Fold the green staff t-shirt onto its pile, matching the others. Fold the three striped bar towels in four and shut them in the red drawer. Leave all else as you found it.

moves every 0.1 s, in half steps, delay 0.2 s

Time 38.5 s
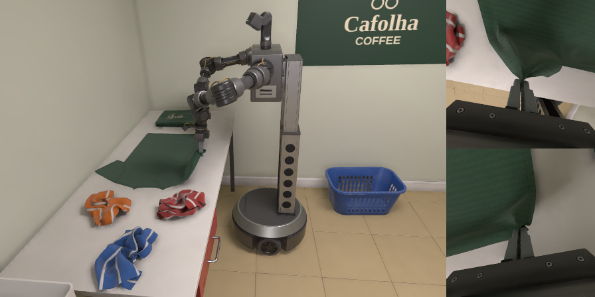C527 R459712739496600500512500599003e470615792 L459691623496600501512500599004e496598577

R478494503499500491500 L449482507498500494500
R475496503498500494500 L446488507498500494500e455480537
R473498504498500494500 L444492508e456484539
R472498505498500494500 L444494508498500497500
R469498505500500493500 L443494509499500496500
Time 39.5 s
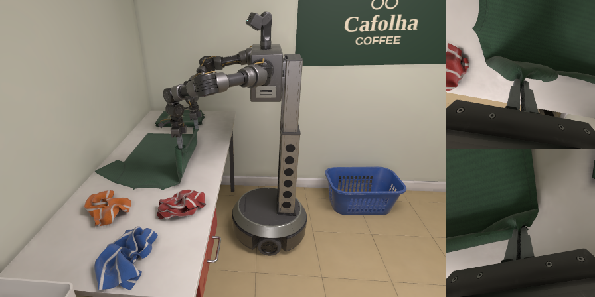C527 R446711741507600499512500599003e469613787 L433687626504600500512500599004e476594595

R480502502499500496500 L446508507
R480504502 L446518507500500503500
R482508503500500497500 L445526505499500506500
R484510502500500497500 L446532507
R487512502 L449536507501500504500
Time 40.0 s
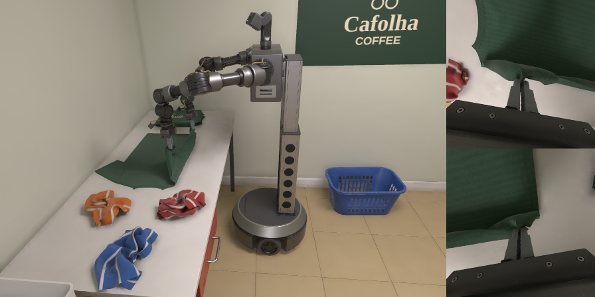C527 R440712742511599498512500599003e469614783 L419690627504600499512500599004e468596606

R487512502499500496500 L450538506501500504500
R487512502 L455540505501500504500
R488512501 L459540505499500506500
R490512503500500500500 L462542502500500507500
R491512501 L463542504500500507500
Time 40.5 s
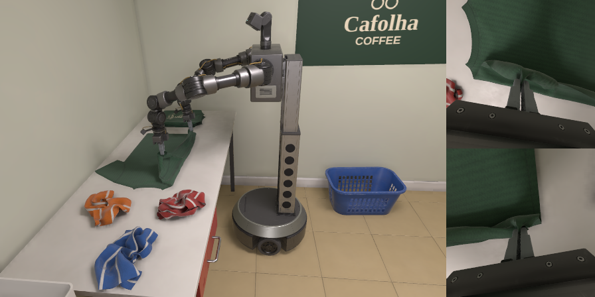C527 R437715742513599498512500599003e470617777 L406701629500600500512500599004e461604618

R491514501 L466546504500500507500
R491516501 L469548505500500507500
R491516501 L472552503500500507500
R493514500 L475550503500500507500
R496512501 L481544504500500507500
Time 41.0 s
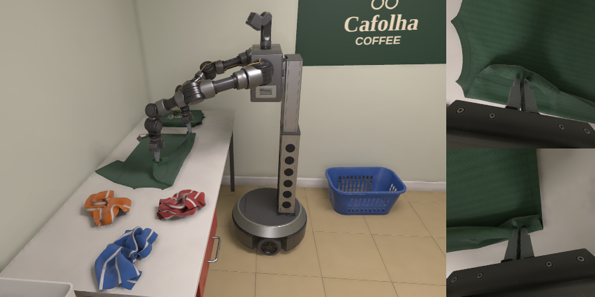C527 R434719742514599498512500599003e471620773 L398714630495600500512500599004e459615629

R498510501 L487534502
R498506501 L491524501501500504500
R500504500 L496512501
hold
hold
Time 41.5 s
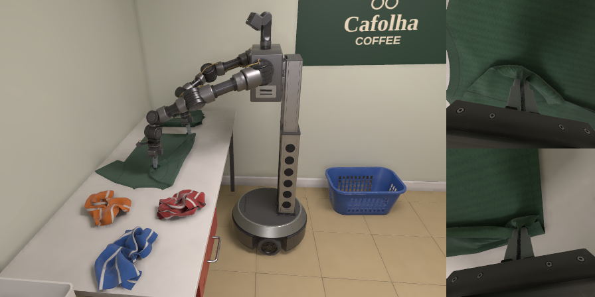C527 R434721742513599498512500599003e472622770 L396720631491600501512500599004e459623635

L500500500
hold
hold
hold
hold
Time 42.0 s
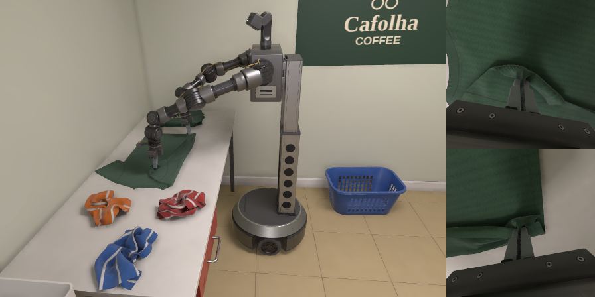C527 R434721742513599498512500599003e472622770 L396720630491600501512500599004e459623635

hold
R498502501500500497510 L499502498500500500507
R498506501500500497519 L499506498500500500517
R497508500501500502500 L497512500
R495510503501500504517 L494512499501500504514
R487510506501500509500 L487512502501500509500
R483510510501500512500 L480510502502500513500
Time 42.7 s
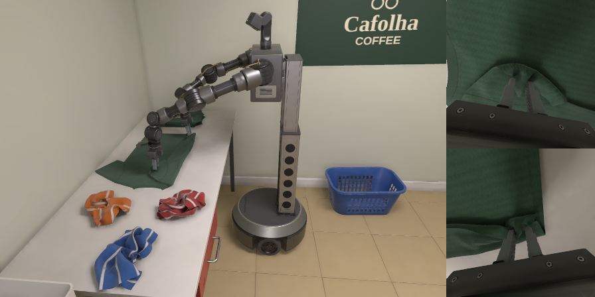C527 R433722742513599499512500599029e473624768 L395722630491600501512500599028e459626637

R477510509502500516500 L472512503502500516500
R471510511502500520500 L465510503501500519500
R464508511502500520500 L460506506503500522500
R459504512502500520500 L453502506503500525500
R459502512502500520500 L452502505502500523500
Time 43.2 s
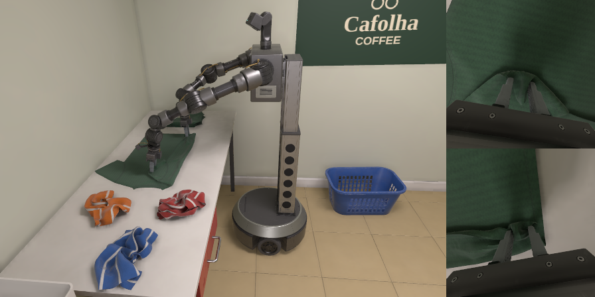C527 R428725745501600500512500599030e472624773 L389725631478598502512500599030e460628634

R462500512502500520500 L453502506502500520500
R467498512502500516500 L460498506503500518500
R474498509501500512500 L469498505502500513500
R486498505 L483498500
hold
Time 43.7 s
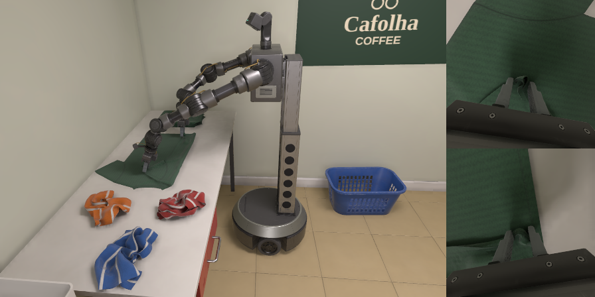C527 R418725748485599502512500599030e472624776 L377725632461592505512500599030e461632637

hold
R500500500
hold
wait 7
R504504499500500503510 L500504500498500501510
R510508500500500503529 L498506501500500503530
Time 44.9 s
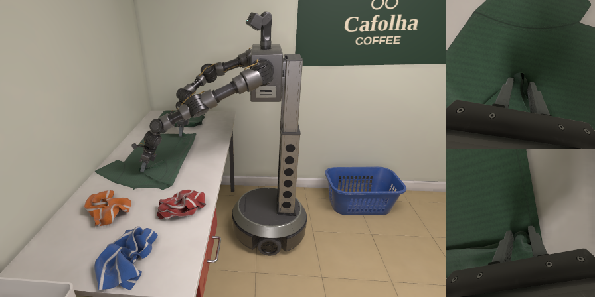C527 R417725748484599502512500599030e472624776 L376725632460592505512500599030e461633638

R514510502 L500508503
R512506506500500500540 L501504502500500500531
R510504510500500500530
R506500513500500500525 L500498500500500500516
R505496511 L499494498
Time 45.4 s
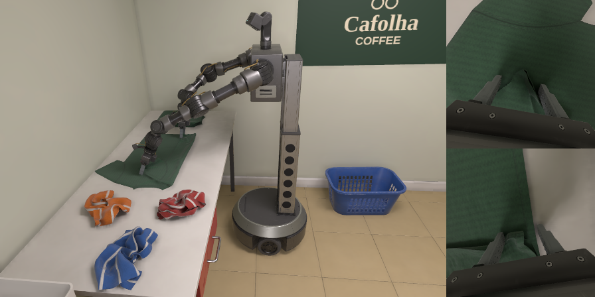C527 R420726749482598502512500599079e472624780 L377726633460591505512500599080e462635639

R502488506 L499488498
R502476503 L500478500
R500462500 L501464502
R499440498 L506440498
R496422498500500500490 L512420499500500500490
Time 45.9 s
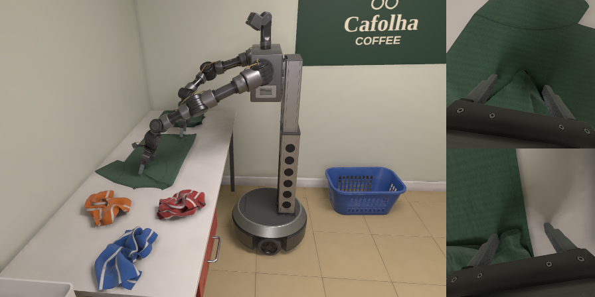C527 R420722750482598502512500599089e471621784 L376722633459591505512500599090e461630633

R494408499 L513406498500500497500
R497402500500500500480 L514402500501500494480
R496400501 L514400500501500494500
R495402503500500500487 L513402501498500494486
R496416501 L512416499499500491500
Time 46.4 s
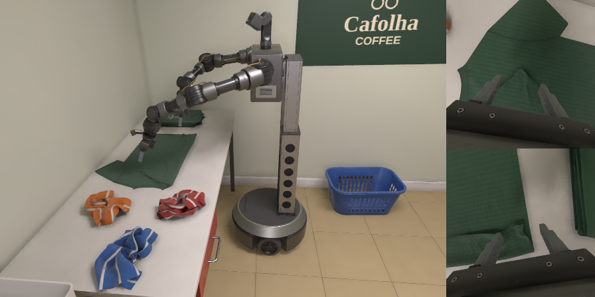C527 R419700750482598502512500599069e469605790 L379700632461592505512500599070e462611618

R497430500e501446502 L512430499500500490500e497448500
R498454501 L509452499e499462498
R498468501 L503468500e499470498
R500486500 L501486502e499488498
R500494500
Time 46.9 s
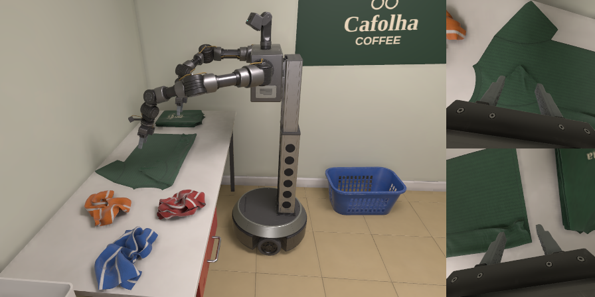C527 R418684750482598502512500599060e469594791 L381684632466594504512500599060e463599616

hold
hold
hold
R501500509499506498500 L502500506
R503500518499514498497 L505500514
R505502528499522498500 L509500523500500503500
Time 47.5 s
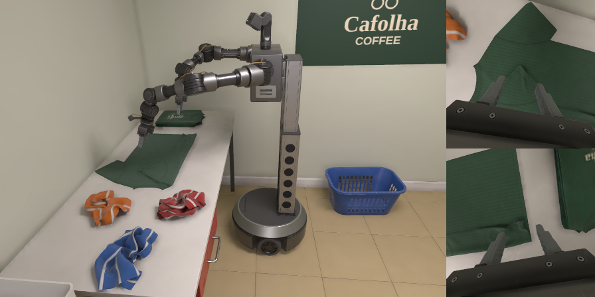C527 R418683750482598502512500599060e469593792 L381683632466594504512500599060e462598616

R509502533498528497500 L511500529500500503497
R509502540496532498500 L512500533501500504500
R509502543496534498500 L513502535501500504500
R510502545498536497500 L513502535501500504500
R510500545498536497496 L512502538
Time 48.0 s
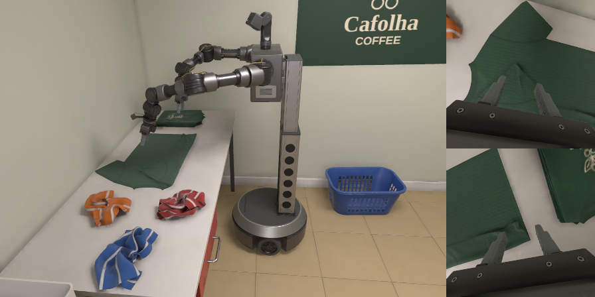C527 R420684759485599503536502593057e469595799 L384684639463593504512500599057e463598614

R510500545496536498500e506496533 L512502538501500504500
R510502545496536498500e506488530 L514502537
R510502545497536495500e506492530 L514502537501500504500
R510502542497536495497e506500530 L512500538501502504497
R510502542496536498500e508500531 L513502535501500504500
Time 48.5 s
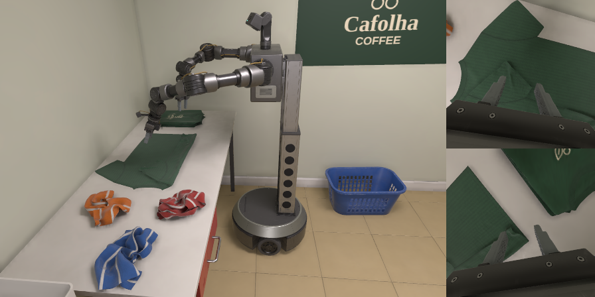C527 R422684769488599505561504579053e471594806 L387684647461592504512500599057e463599614

R509502543496536498500e508492529 L513502535
R510500545496536498500e509492530 L514502537501500504500
R511502543498536497497e509500530 L512502538
R510502545498536497500e509506530 L513502535501500504500
R509502543497536495500 L511502536501500504497
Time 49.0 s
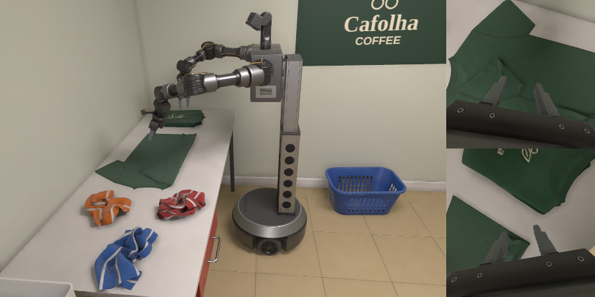C527 R424685780492600504583504556047e473593814 L390685657457590505512500599054e463599616

R509502543495536496500 L514502537
R511502543496536498497e512498531 L514502537500500503500
R511502543496536498500 L514502537501500504500
R510500545498536497500 L514502537
R510502542498536497500 L514502537501500504500
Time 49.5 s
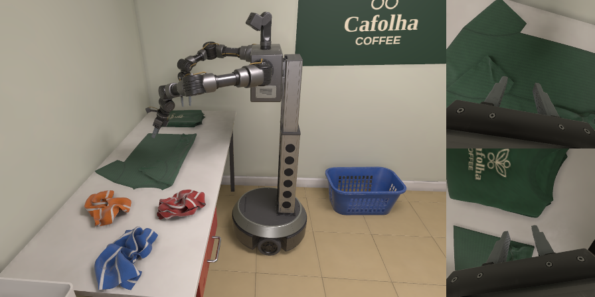C527 R427685791496600503596503527044e476594822 L393685666454589505512501599051e461600619

R509502540498536497497e513498528 L511502536
R508502539496532498500 L510502532501500504500
R507500534496528498500 L510500527
R506500525498522497500 L509500523
R504500517499516498500 L506500515
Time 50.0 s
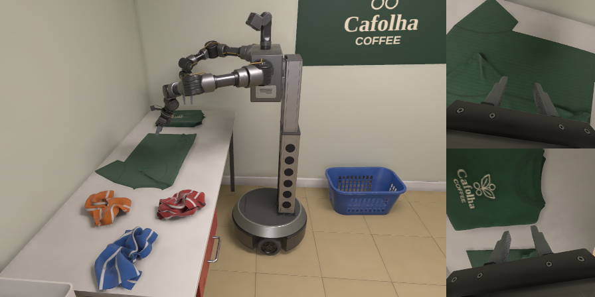C527 R429686801499600501600501498041e479595829 L396686674451587505512500599051e460601622

R501500509 L503500508
hold
L500500500
hold
hold
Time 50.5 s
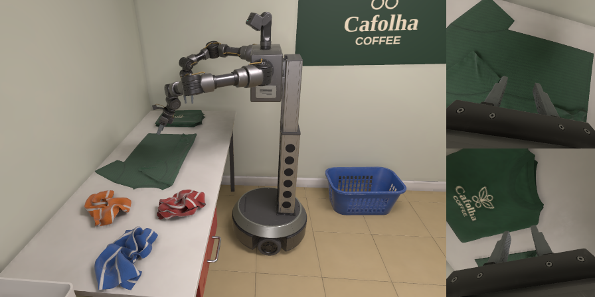C527 R430686804500600500599500488041e480595831 L397686677451587506512500599051e459602624

B500500503
B501500510
B503500522
R499500496 L499500496 B504500535
B505500547
R498500494 L500502493501500502500 B506500556
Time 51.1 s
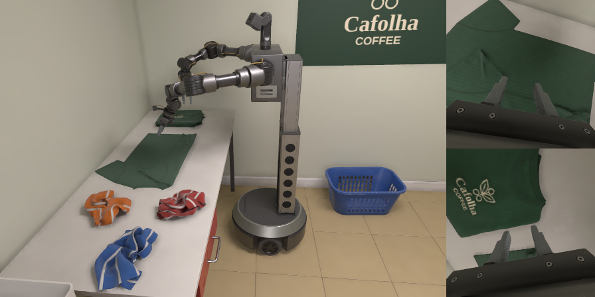C527 R423686794500600500600500496041e473595826 L399686665451587502505501600051e464602617

R499498496 B507500564
L503500498 B508501571
B509501576
B509501580
B509501580
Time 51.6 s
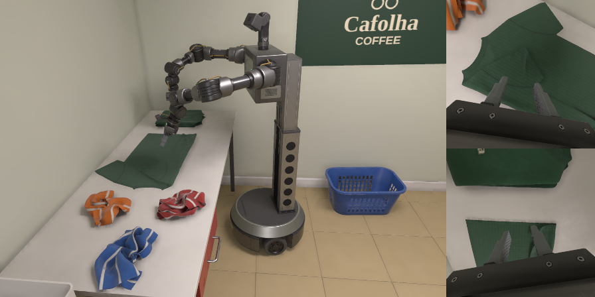C527 R406686759500600500598500518041e447595798 L412686627451587491482500598051e488602594

B509501581
R502498499 L503498500 B509501580
B508501576
B508501570
B507501562
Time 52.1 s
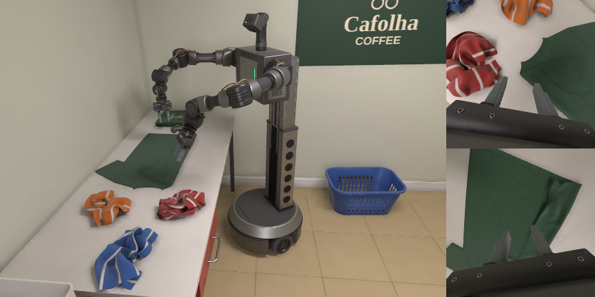C527 R397686709500600500589500545041e425595759 L441686585455587478455500589051e522602574

R500500503 B506501553
R499500506 L498498504 B505500544
L498498504 B503500532
B502500521
L498498504 B502500509
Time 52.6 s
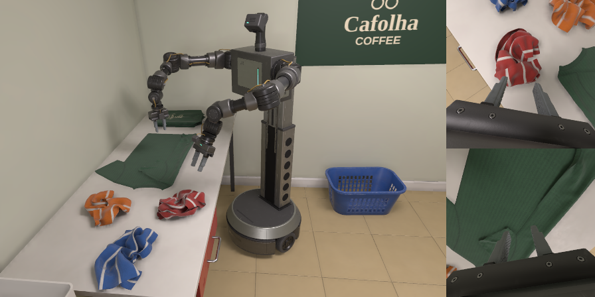C527 R399686678500600500580500560041e417595732 L464686563460587470440500580051e546602568

R499498506 L498498504 B507500502
R498500504 L497500502 B517500499
B531500498
B543500498
B553500497
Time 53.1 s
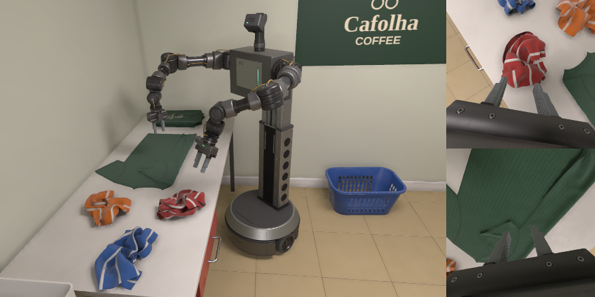C527 R395685672500600500579500562041e411595725 L462685559460586469438500579051e543602564

B559500498
B561500498
B560500498
B557500498
B551500499
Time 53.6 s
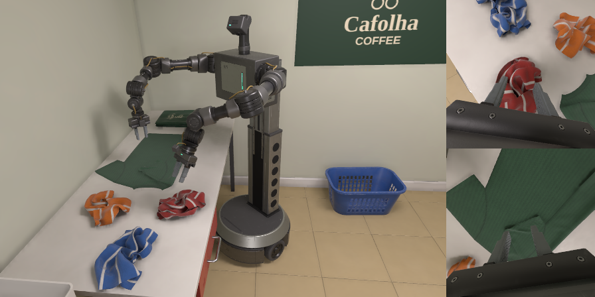C527 R371686654500600500579500561041e388595708 L437686540461587469439500579051e519602546

B541500499
B529500499
B516500500
B505500498
B501500491
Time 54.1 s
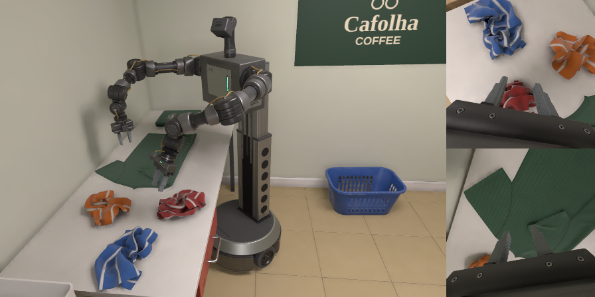C527 R354687642501600501579499561041e373595697 L420687528461587470439500579051e503602534

B501500479
R498500501 L497500502 B504500466
R493506500 L490504500 B505500455
R493504505 L491502501 B506500444
B507500436
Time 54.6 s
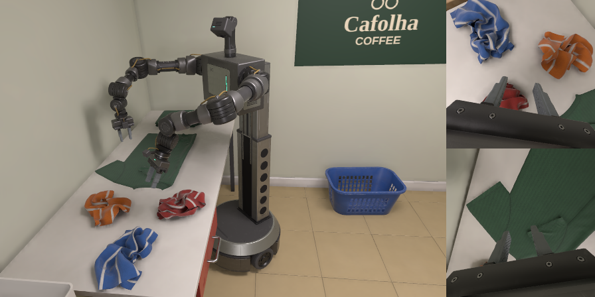C527 R352686656500600500584500554041e374595709 L406686537458587473447500585051e489602535

L502496506 B508499428
B508499424
R500500500500502500500 B509499419
R498502501 B509499419
B509499417
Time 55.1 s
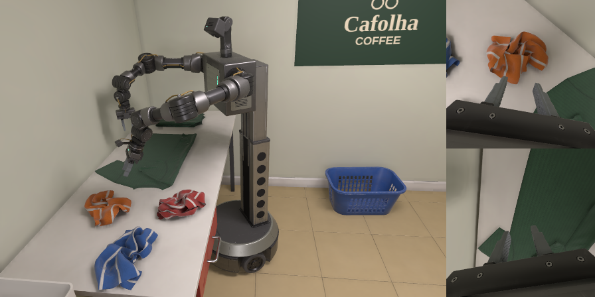C527 R347686698500600500595500530041e382595743 L370686569452587485470500595051e448602546

L501498502 B509499420
B509499423
B508499429
B507499436
B506500446
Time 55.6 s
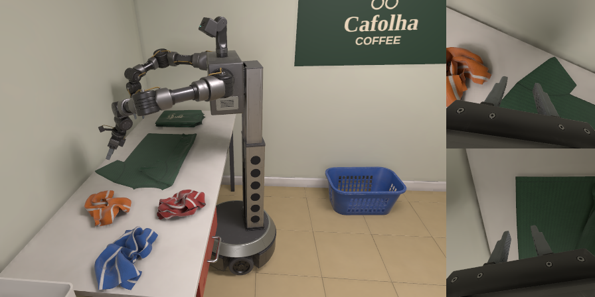C527 R355686744500600500600500501041e401595777 L340686614450587499498500600051e409602569

R500498497 B505500455
L502498496 B504500466
R499498496 B502500477
L501500494 B501500489
R499500496500498500500
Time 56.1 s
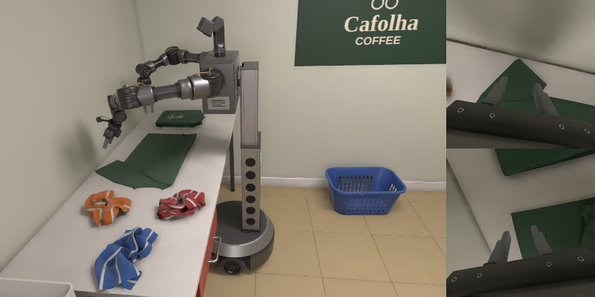C527 R364686766500600500599500486041e414595792 L329686640450587506513500599051e391602585

L501500494
R500500497
hold
hold
hold
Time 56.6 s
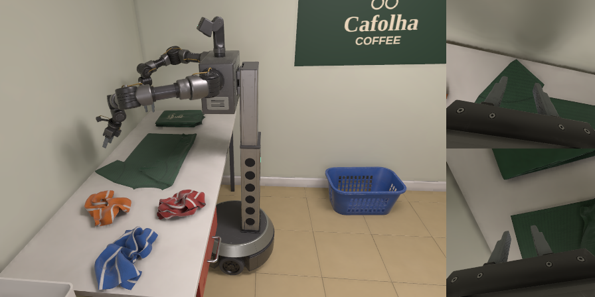C527 R364686766500600500599500486041e415595792 L329686640450587507514500599051e390602585

hold
R499510498 L494510499
R498522497 L489522498500500500497
R497538495 L483536500
R494546492 L478544501
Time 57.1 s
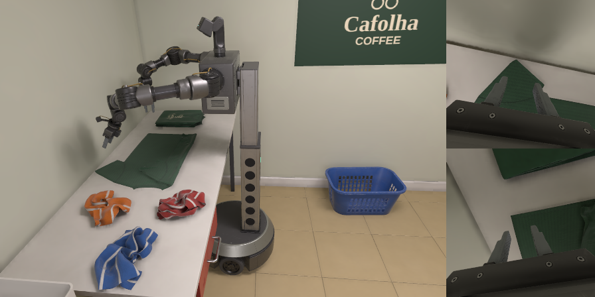C527 R364689766500600500599500487041e414597792 L328689640451587507514500599048e390603586

R493554490 L473552500
R493556490 L472556498
R493560490500498500500 L473558497500498500500
R495560489 L473558500
R493560490 L472558498
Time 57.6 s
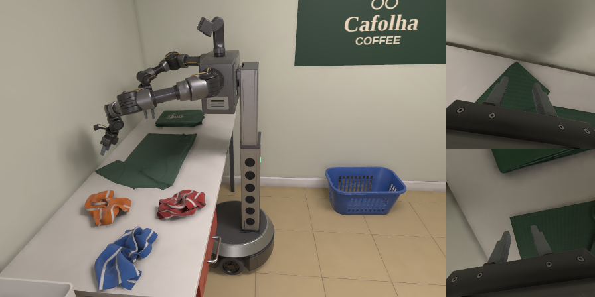C527 R362703764501600500599499487041e412606787 L321702640451587506513500599048e389612591

R493560490 L470558499
R493560490 L472558498
R493558490 L473556500
R494552492501498502500 L474552499
R494546492 L477544499500498503497
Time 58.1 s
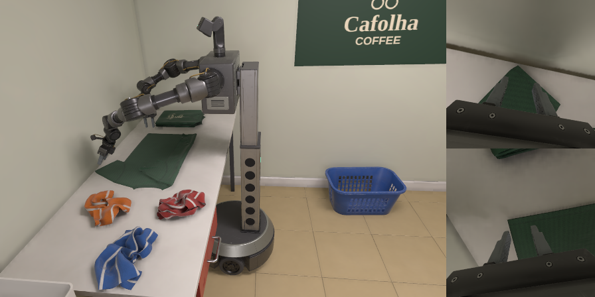C527 R361716762501600500599499487041e410616780 L314716639451587506513500599048e389623600

R497536495 L483532500
R498526494 L490524500
R500520497 L494520499500500500500
R499518498 L497520500
R500518500 L500516500
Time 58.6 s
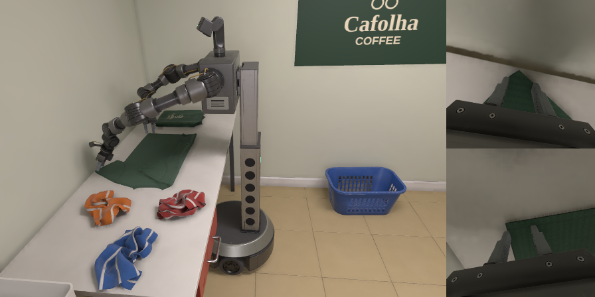C527 R360725760500600500599500488041e410623775 L311724639450587506512500599045e390630608

R500514500 L500514500
R501510502 L500510500
R500506500500500500497 L500508500
R500506500
hold
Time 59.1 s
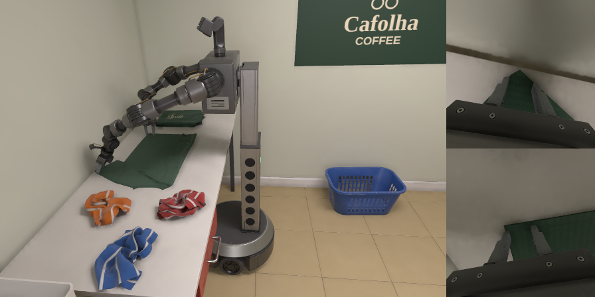C527 R360728760500600500599500488038e410625773 L310727639450586506512500599045e391633610

hold
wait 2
R501506502500500500495 L502508499499500498493
R503506500500500500490 L502508499499500498490
R506506501 L502508499500500497490
R507506500500500500490 L502508499500500497490
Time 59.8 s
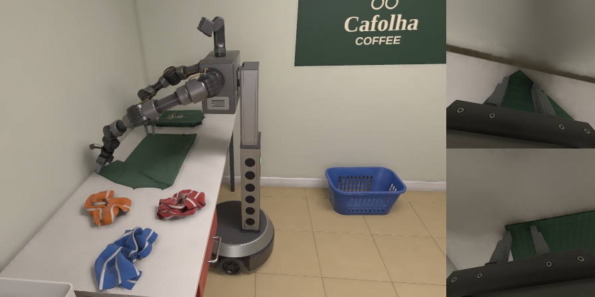C527 R360728760500600500599500488034e410625773 L310727639450586506512500599042e391633610

R506506501 L500508500499500498492
R506506501500500500495 L500508500499500498490
R507506500 L502508499500500500494
R504506499500500500495 L500508497500500500490
R506506498
